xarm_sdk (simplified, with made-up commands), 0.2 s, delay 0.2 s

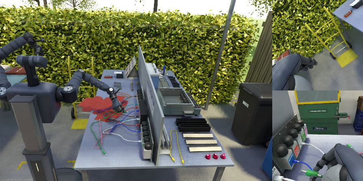R 213 -630 200, -10 -64 -76, -99 15 0, 1, tips 16 36 124, 16 59 126, 6 45 62, -10 44 55, -22 42 50. L 530 143 589, 0 0 -100, -100 0 0, 96, tips 15 12 123, 21 -106 124, 4 -106 125, -13 -107 122, -28 -104 102. Base. Camera -1118 -630 1081, 89 -7 -45, -6 -100 4
right.set_servo_cartesian([212.9, -629.5, 199.7, 179.9, -40.7, -98.4])
right.set_gripper_position(11)
right.move_thumb(15.9, 35.6, 123.9)
right.move_index(16.2, 58.9, 125.7)
right.move_middle(6.4, 44.7, 62.5)
right.move_ring(-10.1, 43.7, 55.3)
right.move_little(-21.9, 42.0, 50.4)
left.set_servo_cartesian([529.7, 142.5, 589.0, -180.0, 0.0, -90.0])
left.set_gripper_position(850)
left.move_thumb(15.1, 12.0, 123.1)
left.move_index(21.1, -105.7, 124.2)
left.move_middle(4.0, -106.2, 125.3)
left.move_ring(-12.5, -106.9, 121.5)
left.move_little(-28.1, -104.4, 102.2)
base.move(0.0, 0.0, 0.0)

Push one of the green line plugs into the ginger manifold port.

right.set_servo_cartesian([249.4, -675.0, 139.7, 179.9, -37.4, -91.6])
right.set_gripper_position(0)
right.move_thumb(17.9, 57.2, 115.1)
right.move_index(20.0, 36.4, 115.4)
right.move_middle(6.4, 44.7, 62.7)
right.move_ring(-10.3, 44.0, 54.9)
right.move_little(-21.5, 41.9, 50.0)
left.set_servo_cartesian([530.0, 142.7, 588.7, -179.9, 0.0, -90.0])
base.move(-0.2, 0.0, 0.0)
